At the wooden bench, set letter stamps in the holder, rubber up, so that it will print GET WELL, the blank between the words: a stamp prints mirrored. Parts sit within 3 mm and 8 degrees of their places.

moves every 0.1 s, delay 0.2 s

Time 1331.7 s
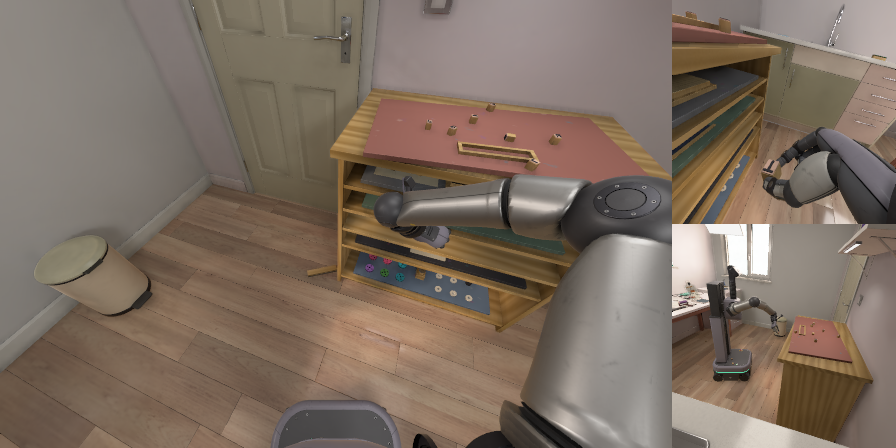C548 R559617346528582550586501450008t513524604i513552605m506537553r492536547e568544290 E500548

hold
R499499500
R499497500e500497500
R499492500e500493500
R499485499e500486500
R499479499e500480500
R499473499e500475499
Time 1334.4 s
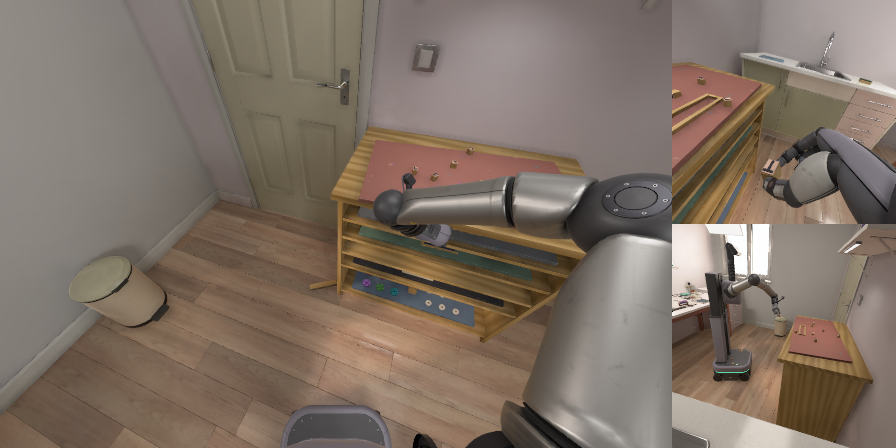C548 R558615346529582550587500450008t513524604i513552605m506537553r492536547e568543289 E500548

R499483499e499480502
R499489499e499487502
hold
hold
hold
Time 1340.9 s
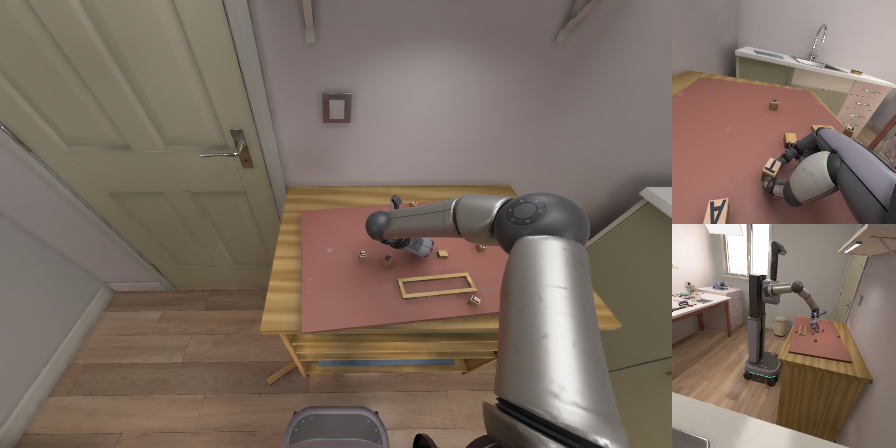C548 R558638354529582550587500450009t513523604i513553606m506537553r492536547e560557300 E500548

R499490500t500493500i500509500m500500502r500499502
R499484499499500500500t500485500i500516500m500500505r500499504
R499480499497500501500t500484500i500517500m500499506r500499504
R500479500494500504500m500499506r500499505
R501480502489500507500m499500505r500499504
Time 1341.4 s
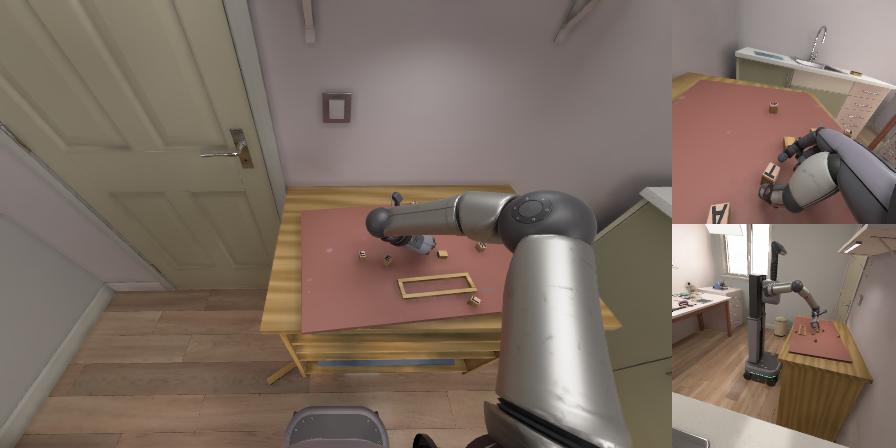C548 R558635354529582549587500450026t513513605i513566606m506537556r492535549e560556299 E500548

R502485503484500509500r500499504
R502491504481500511500
R502496504479500512500
R501498504478500513500r500500501
R501498504479500512500
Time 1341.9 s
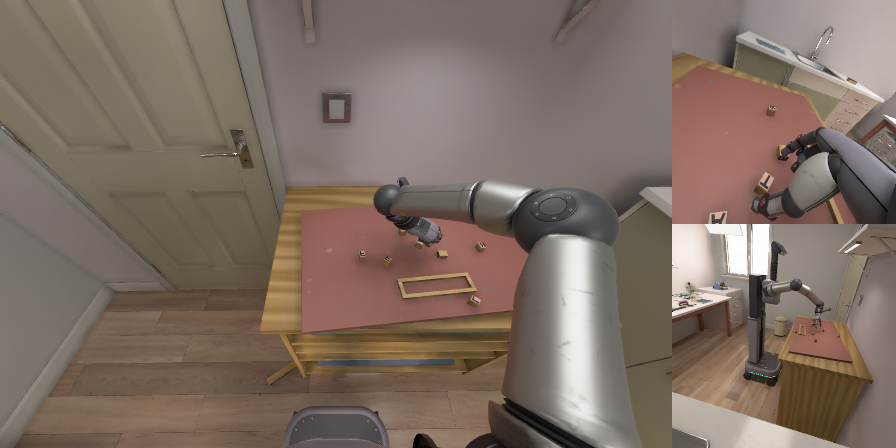C548 R558629355519593532587500450039t513504604i513574606m505537562r492534555e563553297 E500548

R501498503481500511500
R501499502484500509500
R500499502488500507500
hold
R499499500497500502500
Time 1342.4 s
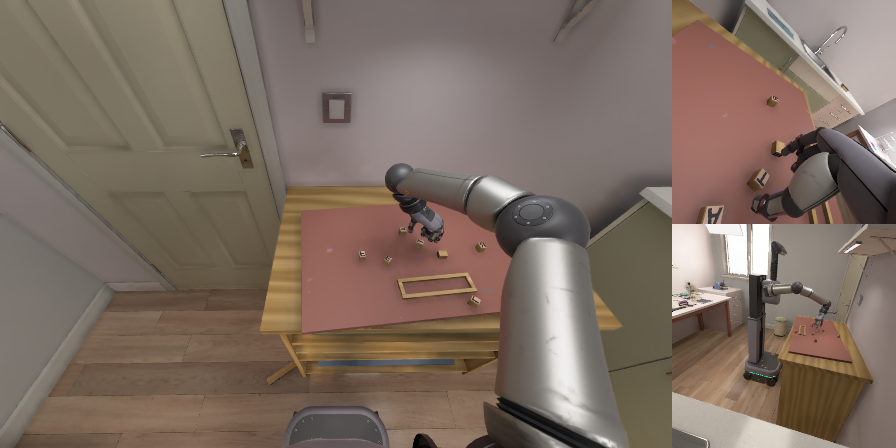C548 R558629356503600504586500450039t513504604i513574606m505537562r492534555e561558299 E500548

R499499499
hold
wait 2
R499494499
R499489499
R499483499
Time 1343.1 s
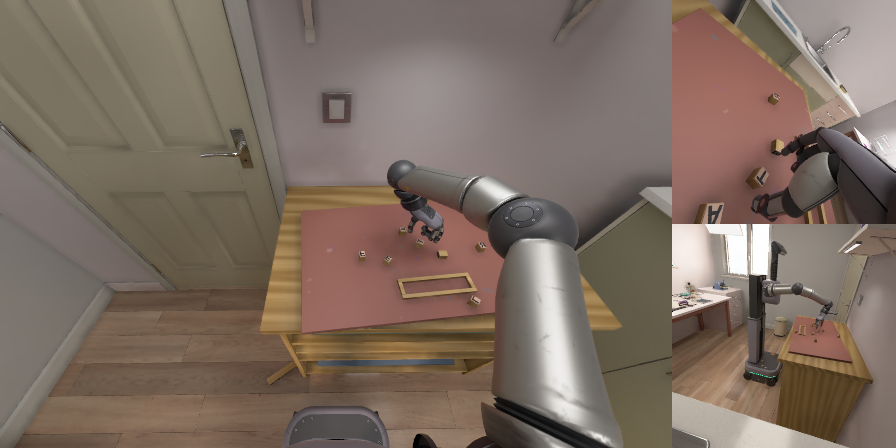C548 R558629356500600500586500450039t513504604i513574606m505537562r492534555e560560300 E500548

R499479499
R499479499
R499482499
hold
R499494499
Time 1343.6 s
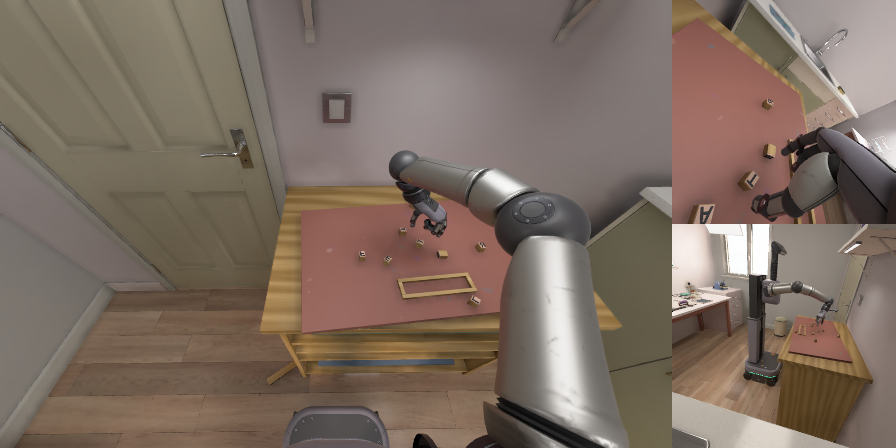C548 R558622356500600500586500450039t513504604i513574606m505537562r492534555e560557299 E500548

hold
hold
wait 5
B498500500
B491500500
B482500500
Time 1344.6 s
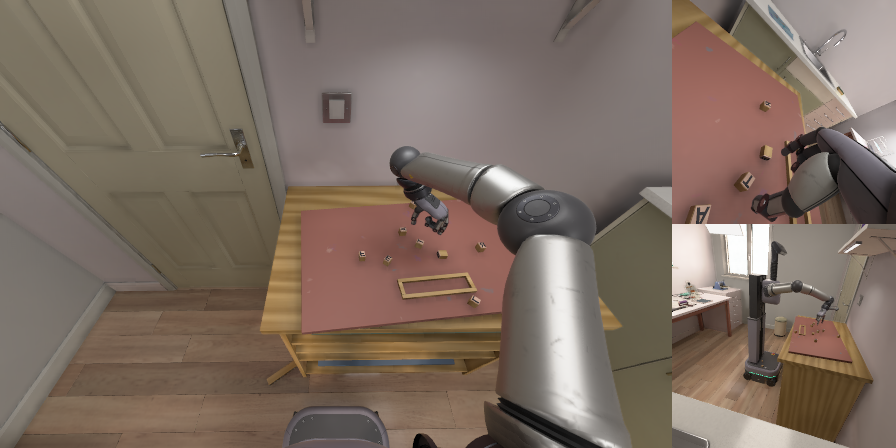C548 R558620356500600500586500450039t513504604i513574606m505537562r492534555e560556299 E500548

R499497496 B473500500
B464500500
B456500500
B450500499
B444500499
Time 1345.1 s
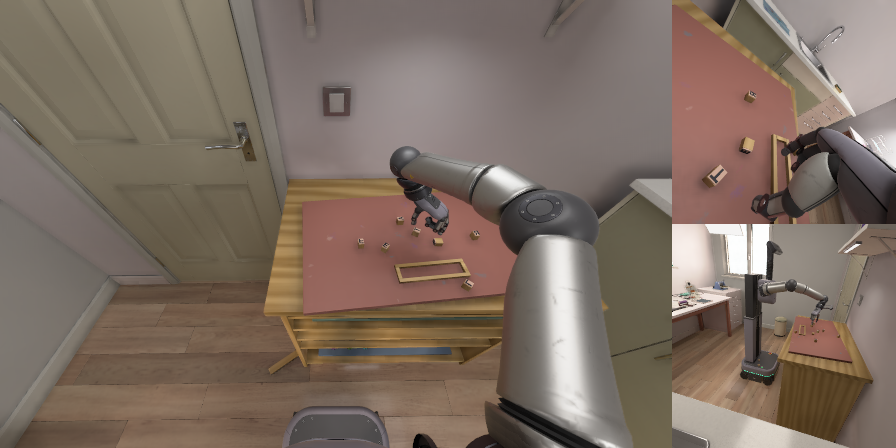C548 R558620355500600500586500450039t513504604i513574606m505537562r492534555e561555300 E500548

B439500500
B435500500
B433500499
B432500499
B432499499
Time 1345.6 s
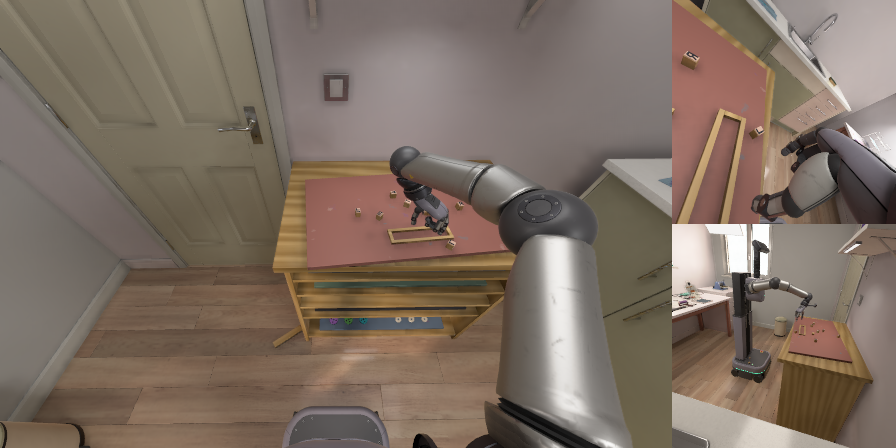C548 R558620356500600500586500450039t513504604i513574606m505537562r492534555e560556302 E500548

B434499500
B436500500
B440500499
B445500499
B452500500
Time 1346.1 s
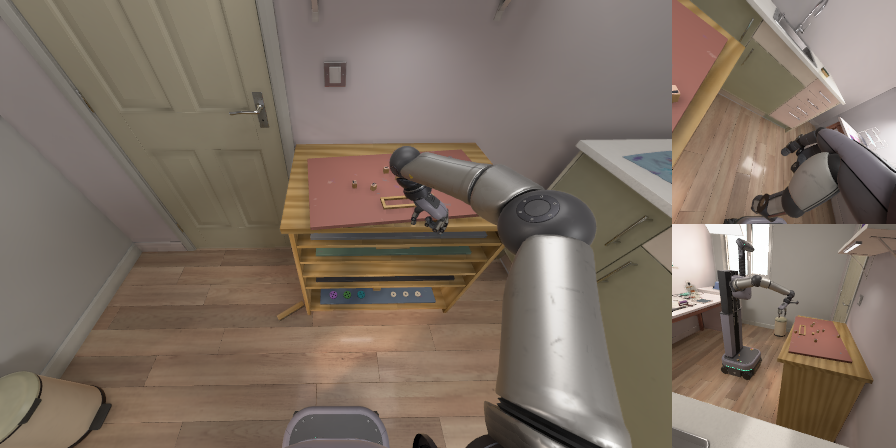C548 R558620356500600500586500450039t513504604i513574606m505537562r492534555e560556303 E500548

B459500500
B467500500
R499500501 B475500500
B485500500
B494500500
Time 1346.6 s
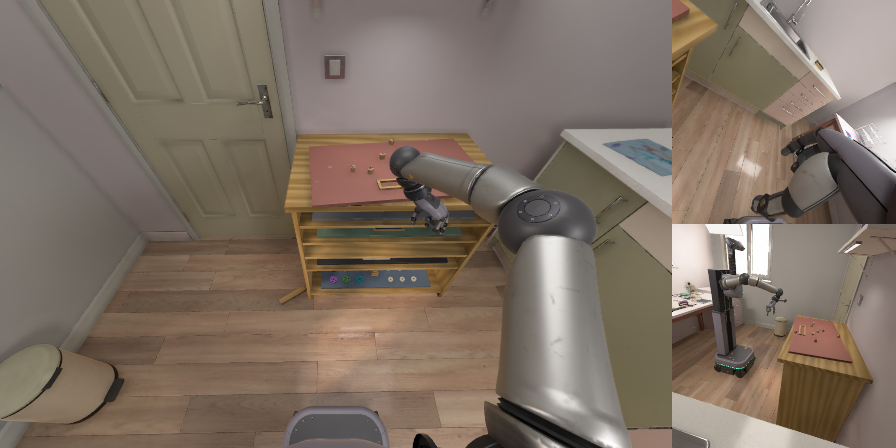C548 R558620356500600500586500450039t513504604i513574606m505537562r492534555e560556301 E500548

hold
hold
hold
hold
hold
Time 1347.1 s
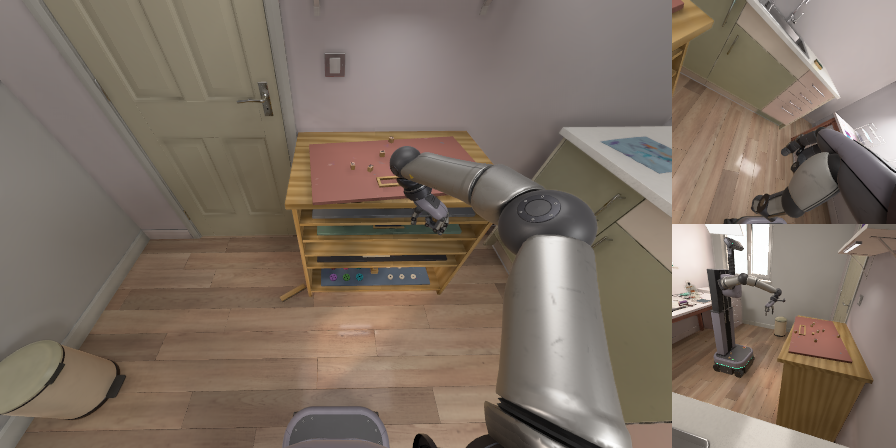C548 R558620356500600500586500450039t513504604i513574606m505537562r492534555e560556298 E500548

R499501499
R499506499e500507500
R499512499e500513500
R499518499e500520500
R499524499e500524500
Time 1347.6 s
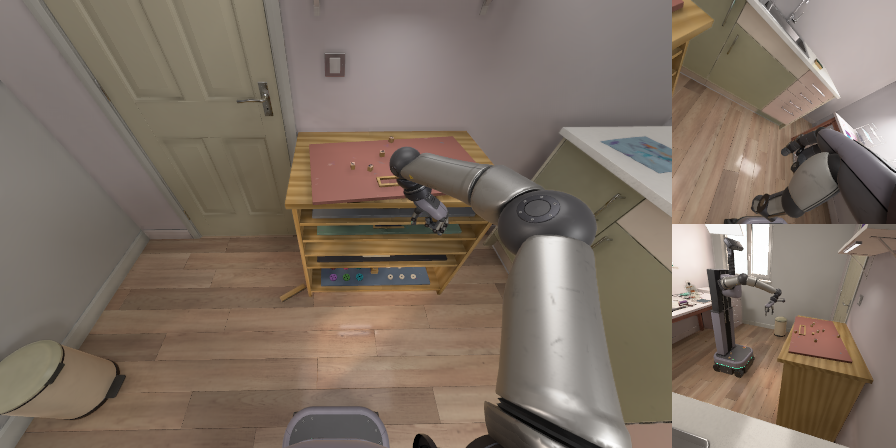C548 R558620356500600500586500450039t513504604i513574606m505537562r492534555e560555299 E500548

R499530499e500528501
R499530499e500529501
R499529499e500529501
R499527499e500528500
R499526499e500528500
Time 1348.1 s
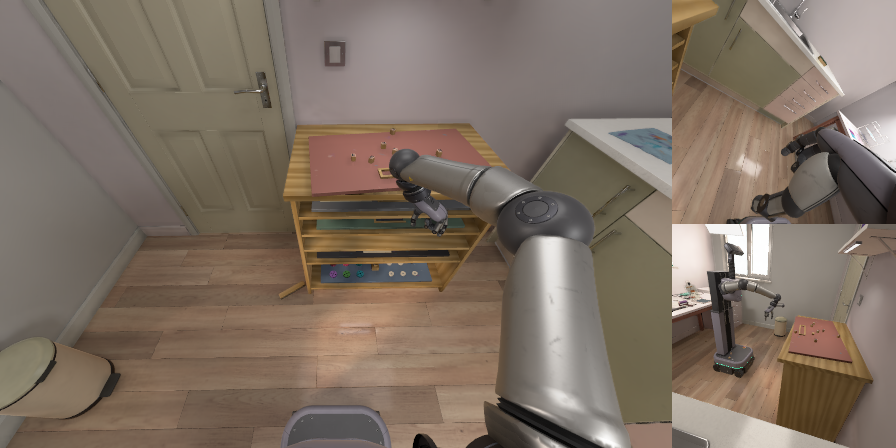C548 R558622356500600500586500450039t513504604i513574606m505537562r492534555e560555299 E500548

R499526499e500528500
R499526500e500528500
R499525500e500527500
R499526499e500526500
R499525499e500525500
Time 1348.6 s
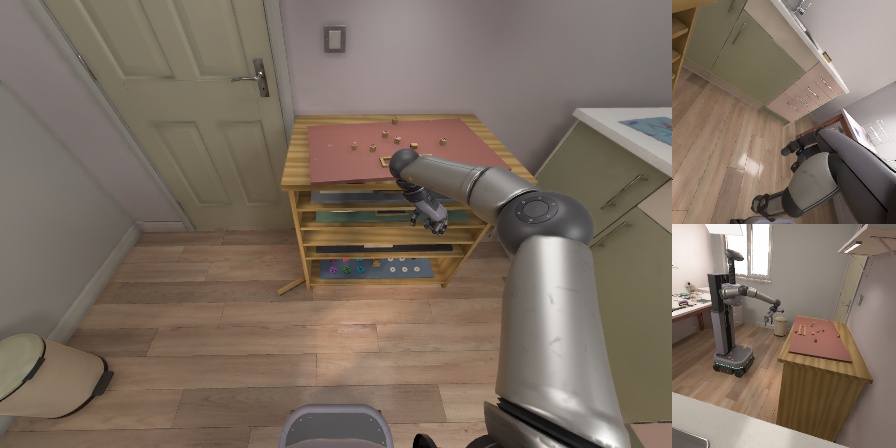C548 R558622356500600500586500450039t513504604i513574606m505537562r492534555e560555299 E500548

R499524499e500524500
R499522499e500523500
R499521499e500523500
R499522499e500524500
R499523499e500525500
